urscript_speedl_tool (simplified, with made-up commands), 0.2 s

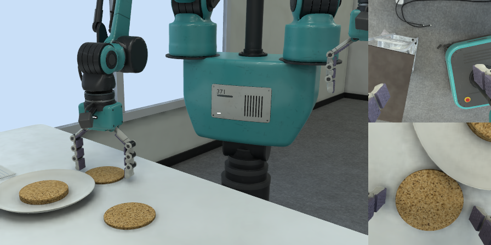R -180 354 861, 0 100 0, -92 0 39, 116. L 357 163 796, 0 100 0, -92 0 39, 116. Camera 363, 0 27 96, 100 0 0

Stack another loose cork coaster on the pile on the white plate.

right: speedl(in_tool([0.000, 0.000, 0.000, 0.00, 0.00, 0.00]), a=5)
right: rq_move(77)
left: speedl(in_tool([0.000, 0.000, 0.000, 0.00, 0.00, 0.00]), a=5)
left: rq_move(0)
